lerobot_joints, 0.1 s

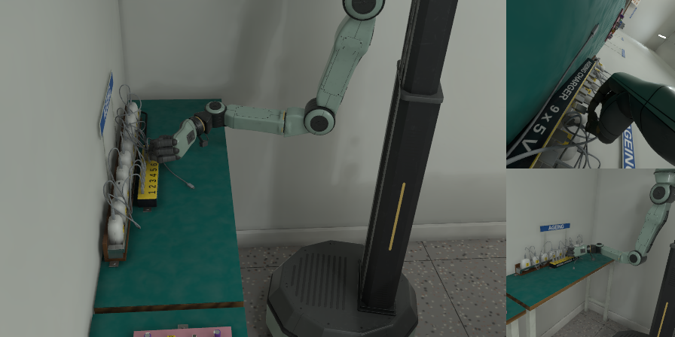R joints -2 7 85 79 -53 -167, 685 192 83, 95 28 -16, -28 96 -1, 0, tips 18 48 130, 25 62 131, 8 54 76, -14 52 68. Torso joints 655. Base. Camera 147 1732 1114, 11 -82 -56, -99 -15 4
{"j1.pos": -1.6, "j2.pos": 6.5, "j3.pos": 84.9, "j4.pos": 79.1, "j5.pos": -53.0, "j6.pos": -167.0, "grip.pos": 0, "thumb_x.pos": 18.4, "thumb_y.pos": 47.6, "thumb_z.pos": 129.6, "index_x.pos": 25.3, "index_y.pos": 62.2, "index_z.pos": 131.5, "middle_x.pos": 8.4, "middle_y.pos": 54.2, "middle_z.pos": 75.7, "ring_x.pos": -14.1, "ring_y.pos": 51.6, "ring_z.pos": 67.6, "t1.pos": 654.8, "forward.pos": 0.0, "left.pos": 0.0, "turn_left.pos": 0.0}

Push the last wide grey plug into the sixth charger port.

{"j1.pos": -1.6, "j2.pos": 6.6, "j3.pos": 85.0, "j4.pos": 79.0, "j5.pos": -53.0, "j6.pos": -166.9, "grip.pos": 0, "thumb_x.pos": 23.4, "thumb_y.pos": 58.6, "thumb_z.pos": 123.6, "index_x.pos": 27.3, "index_y.pos": 52.2, "index_z.pos": 125.0, "middle_x.pos": 8.4, "middle_y.pos": 54.2, "middle_z.pos": 74.7, "ring_x.pos": -14.1, "ring_y.pos": 52.1, "ring_z.pos": 66.6, "t1.pos": 654.8, "forward.pos": 0.1, "left.pos": 0.0, "turn_left.pos": 0.0}
